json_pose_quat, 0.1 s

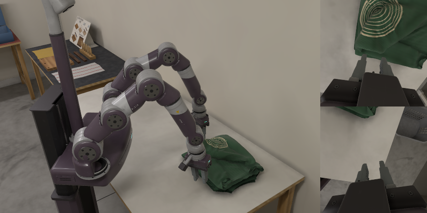R 464 -79 219, 11 4 -99, 90 -43 8, 30. L 454 284 177, 2 0 -100, 64 -77 1, 36. Base. Camera 479 -1069 1137, -14 85 -50, 99 13 -6
{"right": {"position": [0.464, -0.079, 0.219], "rotation": [0.013, 0.844, 0.534, 0.056], "gripper": 0.030}, "left": {"position": [0.454, 0.284, 0.177], "rotation": [0.001, 0.941, 0.339, 0.010], "gripper": 0.036}, "base": [0.000, 0.000, 0.000]}

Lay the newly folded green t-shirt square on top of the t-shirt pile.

{"right": {"position": [0.462, -0.099, 0.215], "rotation": [0.015, 0.844, 0.534, 0.043]}, "left": {"position": [0.436, 0.279, 0.161], "rotation": [-0.001, 0.941, 0.339, -0.003]}}
